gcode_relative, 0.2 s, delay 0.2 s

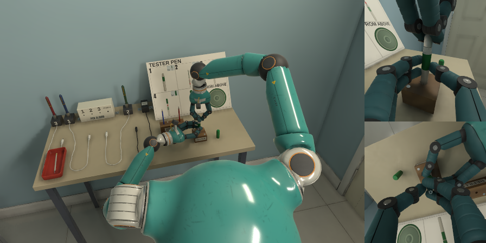R 564 -66 125, 0 -1 -100, 26 97 -1, 0, tips 0 -7 144, 12 3 144, -12 7 145. L 566 -52 71, 34 -94 -5, -94 -34 0, 8, tips 0 14 145, 12 -11 147, -12 -12 146. Base. Camera -361 136 863, 78 -10 -62, -17 -98 -6

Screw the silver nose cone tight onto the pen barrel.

T1 G91 G1 X0.0 Y0.0 Z0.0 A0.0 B0.0 C0.0 S21.3
T1 M100 (index) 0.0 4.0 0.8
T1 M100 (middle) 0.0 1.5 0.2
T2 G91 G1 X0.0 Y0.0 Z0.0 A0.0 B0.0 C0.0 S0.0
